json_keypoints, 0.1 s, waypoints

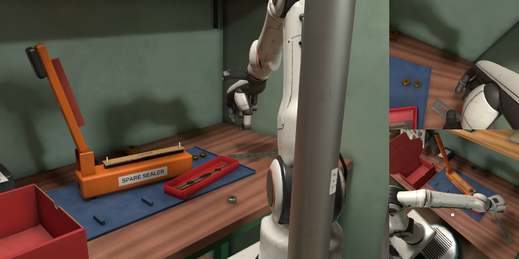R 568 -339 121, 2 -1 -100, 92 -38 2, 28, tips 23 32 154, 24 100 156, 9 62 105, -14 57 94, -30 55 85. Camera -309 541 507, 75 -59 -30, -62 -78 -1
{"arm": {"points": [564.9, -338.3, 240.6, 545.9, -329.8, 120.1, 589.9, -348.0, 121.3], "thumb": [23.1, 32.2, 154.2], "index": [23.5, 100.3, 156.3], "middle": [9.2, 61.8, 105.0], "ring": [-14.1, 57.2, 93.7], "little": [-30.3, 55.4, 84.7]}}

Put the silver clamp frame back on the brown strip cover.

{"arm": {"points": [561.2, -365.4, 233.1, 541.9, -358.6, 112.4, 586.4, -376.4, 113.9], "index": [23.6, 100.4, 156.3], "middle": [9.2, 61.8, 104.7], "ring": [-14.1, 57.3, 92.8], "little": [-29.9, 55.3, 84.3]}}
